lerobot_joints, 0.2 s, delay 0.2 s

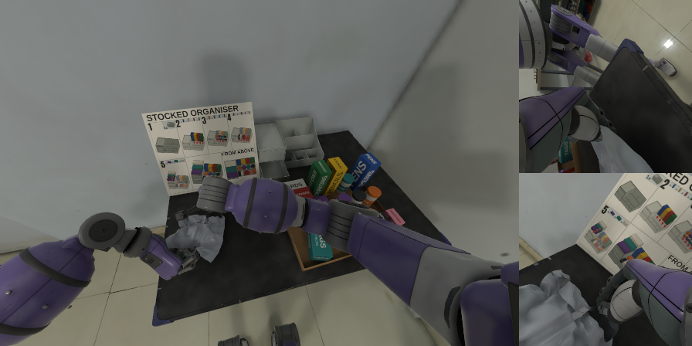R joints 65 11 -70 96 15 -78 60, 463 94 798, -8 6 -100, 97 24 -6, 0, tips 17 45 122, 24 53 125, 6 51 123, -10 43 56. L joints 32 52 -30 114 86 -78 -142, 334 149 796, 40 -49 -77, 90 36 24, 0, tips 10 -43 125, 24 -46 124, 6 -53 127, -10 -43 56. Torso joints 440. Base. Head -11 50. Camera 158 -14 1319, 63 -12 -77, -18 -98 0
{"right_j1.pos": 65.2, "right_j2.pos": 10.8, "right_j3.pos": -69.9, "right_j4.pos": 95.6, "right_j5.pos": 15.3, "right_j6.pos": -77.7, "right_j7.pos": 59.7, "right_grip.pos": 0, "right_thumb_x.pos": 17.3, "right_thumb_y.pos": 45.1, "right_thumb_z.pos": 121.8, "right_index_x.pos": 23.5, "right_index_y.pos": 53.1, "right_index_z.pos": 124.5, "right_middle_x.pos": 6.0, "right_middle_y.pos": 51.3, "right_middle_z.pos": 123.5, "right_ring_x.pos": -10.0, "right_ring_y.pos": 42.8, "right_ring_z.pos": 56.1, "left_j1.pos": 31.6, "left_j2.pos": 52.0, "left_j3.pos": -30.4, "left_j4.pos": 114.5, "left_j5.pos": 86.4, "left_j6.pos": -77.8, "left_j7.pos": -142.5, "left_grip.pos": 0, "left_thumb_x.pos": 10.4, "left_thumb_y.pos": -42.5, "left_thumb_z.pos": 125.2, "left_index_x.pos": 24.1, "left_index_y.pos": -45.9, "left_index_z.pos": 124.2, "left_middle_x.pos": 6.3, "left_middle_y.pos": -52.8, "left_middle_z.pos": 127.2, "left_ring_x.pos": -10.0, "left_ring_y.pos": -42.8, "left_ring_z.pos": 56.1, "t1.pos": 440.1, "forward.pos": 0.0, "left.pos": 0.0, "turn_left.pos": 0.0, "pan.pos": -10.6, "tilt.pos": 50.0}

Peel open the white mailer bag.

{"right_j1.pos": 65.6, "right_j2.pos": 11.1, "right_j3.pos": -69.4, "right_j4.pos": 95.0, "right_j5.pos": 15.7, "right_j6.pos": -77.3, "right_j7.pos": 59.1, "right_grip.pos": 0, "right_thumb_x.pos": 18.4, "right_thumb_y.pos": 64.8, "right_thumb_z.pos": 112.0, "right_index_x.pos": 20.7, "right_index_y.pos": 41.7, "right_index_z.pos": 119.5, "right_middle_x.pos": 5.7, "right_middle_y.pos": 42.9, "right_middle_z.pos": 118.6, "right_ring_x.pos": -9.9, "right_ring_y.pos": 42.1, "right_ring_z.pos": 56.6, "left_j1.pos": 31.4, "left_j2.pos": 52.2, "left_j3.pos": -30.4, "left_j4.pos": 114.6, "left_j5.pos": 86.5, "left_j6.pos": -77.9, "left_j7.pos": -142.4, "left_grip.pos": 0, "left_thumb_x.pos": 18.2, "left_thumb_y.pos": -75.8, "left_thumb_z.pos": 110.6, "left_index_x.pos": 18.8, "left_index_y.pos": -33.9, "left_index_z.pos": 118.6, "left_middle_x.pos": 4.3, "left_middle_y.pos": -34.8, "left_middle_z.pos": 117.3, "left_ring_x.pos": -10.0, "left_ring_y.pos": -42.1, "left_ring_z.pos": 55.8, "t1.pos": 440.1, "forward.pos": 0.0, "left.pos": -0.2, "turn_left.pos": 0.0, "pan.pos": -10.5, "tilt.pos": 50.0}
